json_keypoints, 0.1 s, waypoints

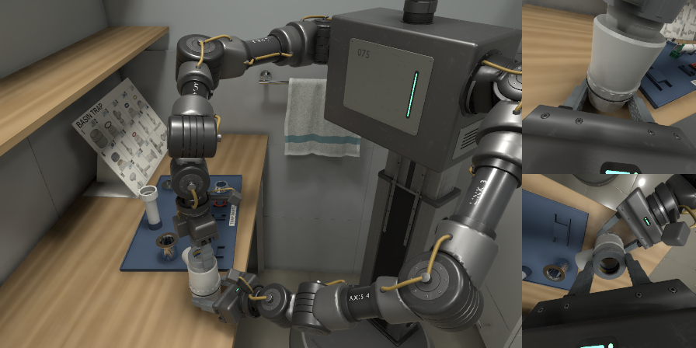R 582 -68 137, 0 0 -100, 8 100 0, 55. L 581 -64 18, 37 -86 -35, -92 -39 1, 65. Base. Camera 815 502 729, -48 -69 -54, -81 58 -2
{"right": {"points": [582.5, -68.4, 256.9, 579.0, -105.5, 136.9, 585.3, -31.0, 137.0]}, "left": {"points": [537.4, 39.0, 60.5, 542.3, -81.0, 18.4, 620.4, -47.6, 17.8]}, "base": [0.0, 0.0, 0.000]}

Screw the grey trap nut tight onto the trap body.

{"right": {"points": [582.1, -67.3, 256.9, 579.1, -110.2, 137.1, 585.4, -25.7, 136.7]}, "left": {"points": [536.2, 39.4, 60.3, 545.3, -79.0, 18.8, 614.6, -49.6, 18.5]}}
